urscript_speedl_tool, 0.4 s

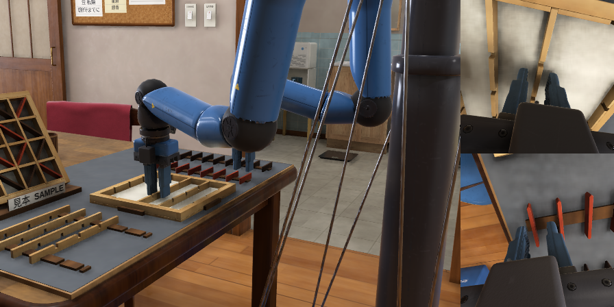R 40 346 1335, 0 100 0, -88 0 48, 26. L -163 365 1164, 3 100 6, -88 0 47, 26. Base. Camera 1120, 0 23 97, 100 -1 0

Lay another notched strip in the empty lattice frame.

speedl(in_tool([0.000, 0.000, 0.000, 0.00, 0.00, 0.00]), a=5) # right
rq_move(184) # right
speedl(in_tool([0.074, -0.006, -0.068, -0.01, 0.04, 0.00]), a=5) # left
rq_move(184) # left
set_base([0.000, 0.000, 0.000])
